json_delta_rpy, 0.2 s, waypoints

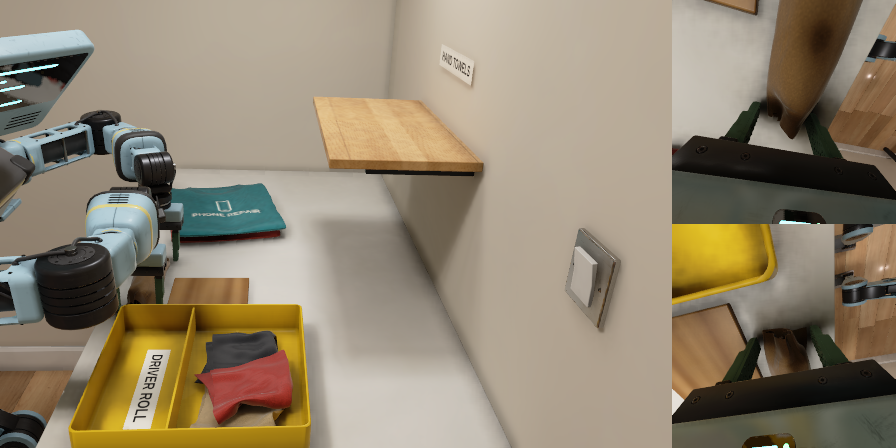R 427 55 18, -1 0 -100, -100 0 1, 70. L 434 271 17, -1 1 -100, -100 1 1, 64. Base. Camera 669 -1016 661, 12 91 -40, 99 -11 5

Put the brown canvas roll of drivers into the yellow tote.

{"right": {"position": {"x": 0.0, "y": -0.1, "z": 0.4}, "rotation": {"roll": 0.1, "pitch": 0.0, "yaw": 0.0}}, "left": {"position": {"x": 0.0, "y": 0.0, "z": -1.1}}}
